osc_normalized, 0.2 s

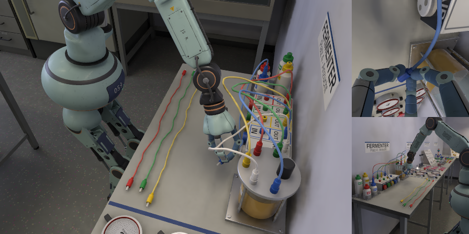R 578 -284 88, 37 -32 -87, 78 -40 48, 7, tips 0 -18 145, 5 6 141, -6 5 143. Base. Camera 602 -827 756, -23 69 -69, 95 31 -1

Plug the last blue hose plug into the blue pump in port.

[0.091, 0.067, 0.024, 0.088, -0.194, -0.039, 1.00, 0.000, 0.000, 0.000, 0.000, 0.000, 0.000, 0.000, 0.000, 0.000, 0.000, 0.000, 0.000]
